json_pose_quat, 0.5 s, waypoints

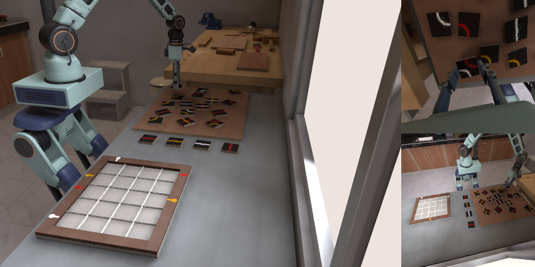R 360 387 69, 0 0 -100, 15 -99 0, 54. Base. Camera 761 -1087 573, -17 88 -45, 98 19 2
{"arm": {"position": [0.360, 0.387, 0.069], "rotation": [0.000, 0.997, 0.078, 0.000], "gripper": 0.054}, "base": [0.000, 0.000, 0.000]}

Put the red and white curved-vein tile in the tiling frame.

{"arm": {"position": [0.371, 0.187, 0.087], "rotation": [0.002, 0.965, 0.263, -0.005], "gripper": 0.047}}
